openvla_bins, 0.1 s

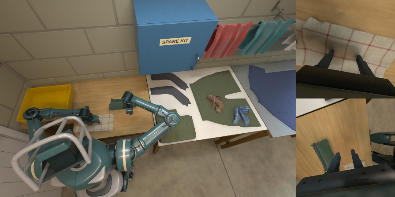R -133 94 1006, -3 49 87, 10 87 -48, 33. L -443 205 1096, -3 49 87, 99 -7 7, 70. Base. Camera 1080, 2 -49 -87

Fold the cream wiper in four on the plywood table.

128 128 128 128 128 128 77 128 128 128 128 129 128 148 128 128 128
